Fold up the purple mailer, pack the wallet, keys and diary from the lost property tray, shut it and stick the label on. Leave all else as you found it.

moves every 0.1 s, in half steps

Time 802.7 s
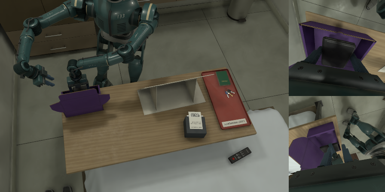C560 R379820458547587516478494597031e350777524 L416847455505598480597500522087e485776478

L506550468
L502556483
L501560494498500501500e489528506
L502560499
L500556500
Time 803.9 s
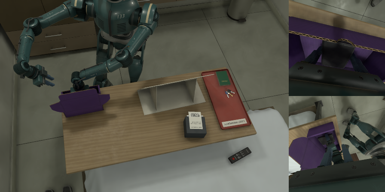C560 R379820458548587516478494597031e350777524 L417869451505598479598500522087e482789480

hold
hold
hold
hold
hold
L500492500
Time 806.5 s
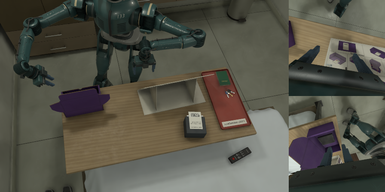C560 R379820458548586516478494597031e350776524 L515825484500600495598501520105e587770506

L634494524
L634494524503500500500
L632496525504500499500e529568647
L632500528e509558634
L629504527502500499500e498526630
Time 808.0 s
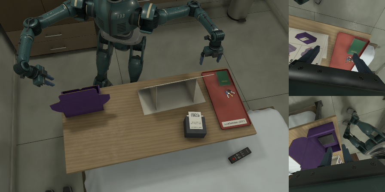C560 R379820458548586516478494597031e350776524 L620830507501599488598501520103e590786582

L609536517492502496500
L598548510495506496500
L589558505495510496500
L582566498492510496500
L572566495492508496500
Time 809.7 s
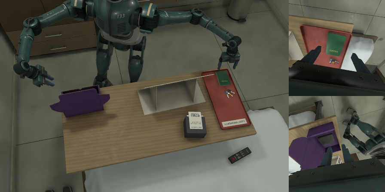C560 R379820458548587516478494597031e350776524 L651850510503598479599500510097e594791570

L492570473
L493570475e500530477
L496552485
L498542497
L500536500
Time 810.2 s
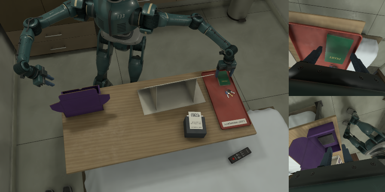C560 R379820458548586516478494597031e350776524 L650866505502598479599500510090e594798565

L500522500
hold
hold
L501498502500500500460
L501500502500500500460
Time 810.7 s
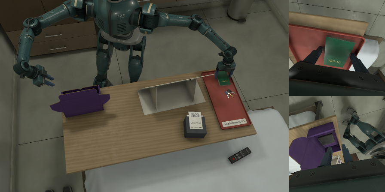C560 R379820458548587516478494597031e350776524 L650869505502598479599500510086e594799565

L500500500500500500460
L500500500500500500460
L500500500500500500490
L500500500500500500490
L500500500500500500490
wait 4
L500470500
L498440501
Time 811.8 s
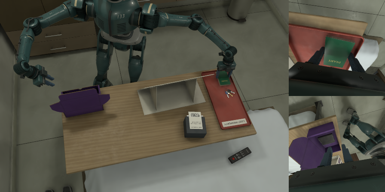C560 R379820458547587516478494597031e350776524 L650866505502598479599500510074e594798565

L496430501
L490430503
L472424509504496502500
L452414516507492502500
L426412519507488502500e486480548
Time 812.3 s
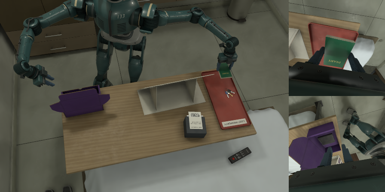C560 R379820458547587516478494597031e350776524 L644845507503598482599500514074e593789573

L409422516507488502500
L401442505510492503500
L396460492508496504500
L390474481507500502500e496494511
L382482477507500502500e500500500
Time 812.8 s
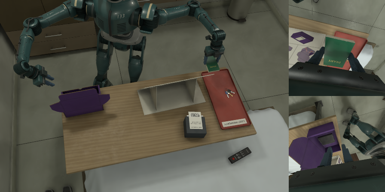C560 R379820458547587516478494597031e350776524 L616830507503599489598499520074e590786582

L377484471505500504500e506500488
L375486467505500504500e514492472
L376488469508500504500e520494457
L376488469508500504500
L373488469505500504500
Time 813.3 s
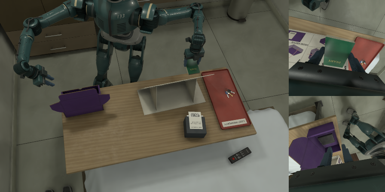C560 R379820458547587516478494597031e350776524 L583826499502600496598499520074e594784573

L373490469505500504500e524492413
L371492470
L373496471502502503500
L371500473
L371502473498500501500
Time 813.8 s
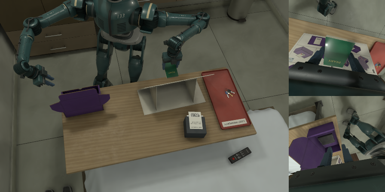C560 R379820458547587516478494597031e350776524 L549824491501600499598499520074e599779545

L369504474
L369506474
L369508477497500502500
L369508477493500500500e421484354
L371508475493500500500
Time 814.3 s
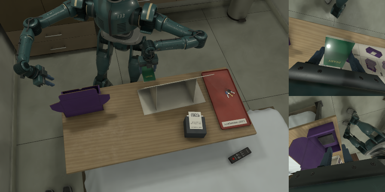C560 R379820458547587516478494597031e350776524 L514826484502600496598499520074e586775503

L369508474494500502500
L371510475496500501500
L373512476496500501500
L375514475494500502500
L379516474493500500500e377500448
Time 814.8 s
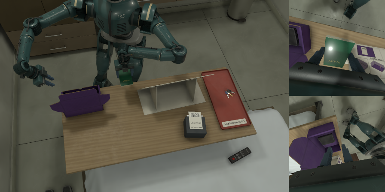C560 R379820458547587516478494597031e350776524 L480829477502600492598499520074e553774476

L381518473493498500500e375496462
L383518471493498500500
L384518470493498500500
L384518470492498499500
L384520470492500499500
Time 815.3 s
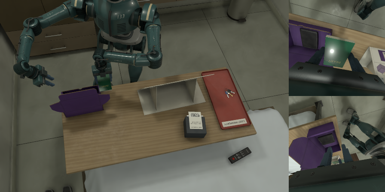C560 R379820458547587516478494597031e350776524 L448834469504599486598499522074e520775469

L384520470493500500500
L389520469493498500500e389506522
L394520470491500502500
L411520472493500500500
L433520475
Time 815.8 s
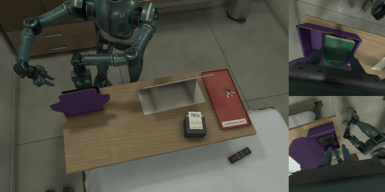C560 R379820458547587516478494597031e350776524 L420840461505598481597499523074e491779475

L464510482
hold
hold
hold
L499500498
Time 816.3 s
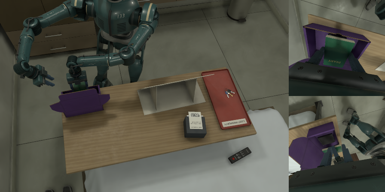C560 R379820458548587516478494597031e350776524 L415841459505598480597500523074e487780477

hold
L502512486
L506534465
L507552460
L504560472
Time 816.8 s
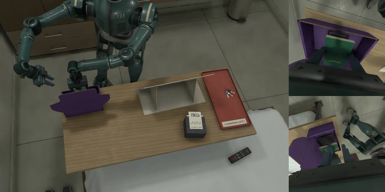C560 R379820458547587516478494597031e350776524 L416848453505598480597500523074e486784477

L502562486
L501562494e493526508
L502552499
L500536500
L500522500
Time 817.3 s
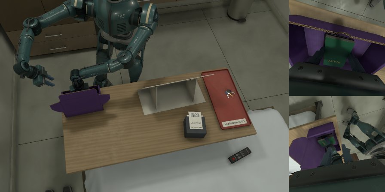C560 R379820458548587516478494597031e350776524 L417863451505598480597500523074e484791480

hold
hold
hold
L500500500501500502518
hold
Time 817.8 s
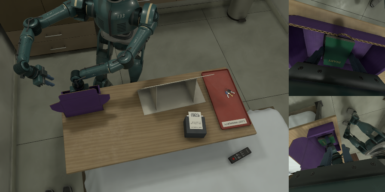C560 R379820458548587516478494597031e350776524 L416864451504598480597500523084e484792480

hold
hold
hold
hold
L500478503
L499440508
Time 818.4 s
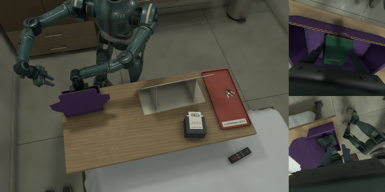C560 R379820458548586516478494597031e350776524 L416861452504598480597500523092e485791479

L497412512
L497404515
L498426511e505456494
L499468506
L498494501
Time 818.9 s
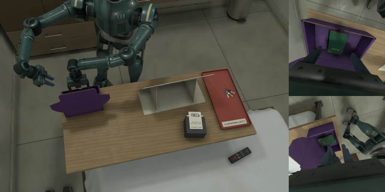C560 R379820458548586516478494597031e350777524 L416843454504598480597500523092e487781477

hold
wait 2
B500501500
B498505500
B494512500
B490519500
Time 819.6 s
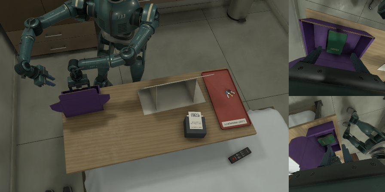C560 R381820459548586516478494597031e353777525 L418843455505598480597500523092e489781478

B487525500
B486529501
B486530501
L502500499 B487528500
B488524500
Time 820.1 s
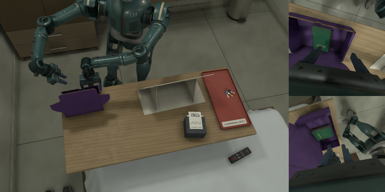C560 R399820462547587516478494597031e369777528 L435843458504598480597500523092e506781481

B491518500
B495510500
hold
hold
hold
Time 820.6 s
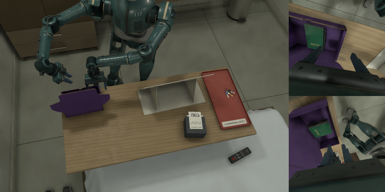C560 R404820464547587516478494597031e375777529 L441843459504598480597500523092e512781482

hold
hold
hold
L545484519503500500488
L592468538508502501500
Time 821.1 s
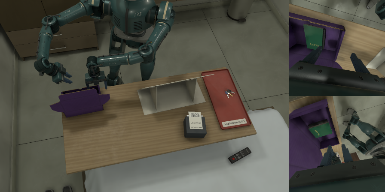C560 R403820464548586516478494597031e375777529 L444842461504598481597500523091e516780480

L613460542510502503500
Re498500501 L614460544508502501500e619474475
L614462544510502500500e615474485
L618466543510502500500
L620470539510502500500
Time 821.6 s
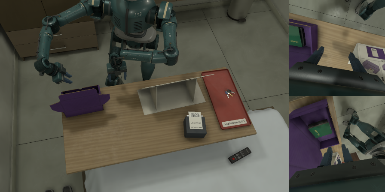C560 R404820464548586516478494597031e375777529 L476832474502599489598501520080e549774474

L619474535510500500500
L623480532507500500500
L625484528504500499500e626494540
L628486526504500499500e625490555
L628490523506500498500
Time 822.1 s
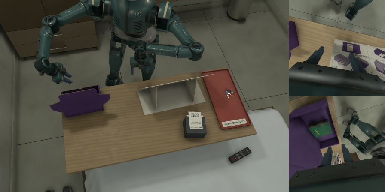C560 R404820463548586516478494597031e375777529 L509826483500600494598501520080e584773484

L628492523506500498500
L628490523504500499500
L631492523504500499500
L631494523504500499500
L631498526504500499500
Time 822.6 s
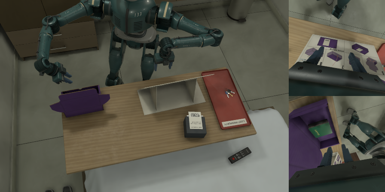C560 R404820464548586516478494597031e375777529 L544824490500600498598500520080e614776515

L629500527
L629504527500500497500
L629508527498500497500
Re499500498 L629510527493500498500e504520653
L629512530493500498500e488524643
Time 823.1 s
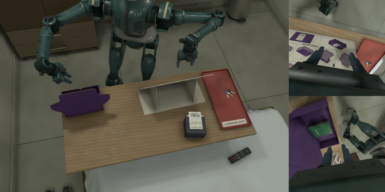C560 R404820464548586516478494597031e375777529 L578825497500600496598501520080e624780558

L629514530495500496500e479520624
L629514530495500496500e472512602
L629514530493500498500e470510589
L626516530493500498500e472508569
L621518521495500496500e482508539
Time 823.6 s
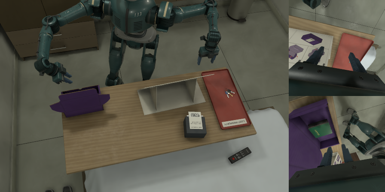C560 R404820464548586516478494597031e375777529 L613829506501599490598501520080e616784585

L615522505495498496500e493508513
L600526486496492498500e507504482
L585530470503484500500e518498461
L572536453506478501500e526498435
L563540437508474501500
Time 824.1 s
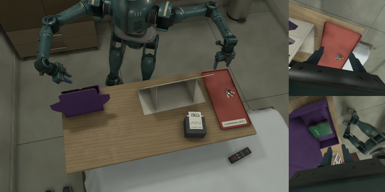C560 R404820464548586516478494597031e375777529 L639837501502599490595501530080e619785579

L555542428510472503500
L551542421510472503500
L550544417508474501500
L548542421507474502500
L531526449504482502500
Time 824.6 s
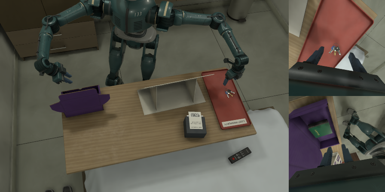C560 R404820464547587516478494597031e375777529 L653849481499600500585501553080e624782548

L513508480
hold
hold
hold
hold
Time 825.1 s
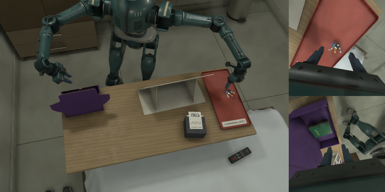C560 R404820463547587516478494597031e375777529 L655850478500600500583500555080e623781545

L497500500
hold
L499500498
hold
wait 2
L504534492500502500495
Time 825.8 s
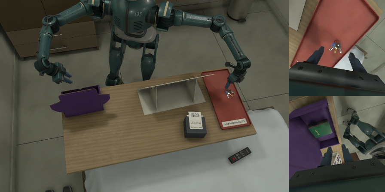C560 R404820464547587516478494597031e375777529 L654850478500600500583500555080e623781545

L506566485
L507564487
L506550491499500498500
L502536496
L502530499
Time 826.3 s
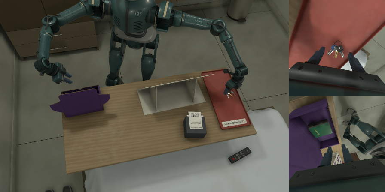C560 R404820464547587516478494597031e375777529 L656865476500600500584500555075e622781536

L502528499
L500526500
L500516500
hold
hold
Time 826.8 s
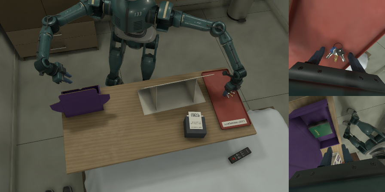C560 R404820464548586516478494597031e375777529 L656870476500600500584500555075e621781532

hold
L499500498500500500460
L499500498500500500460
L497500500500500500460
L498500501500500500460
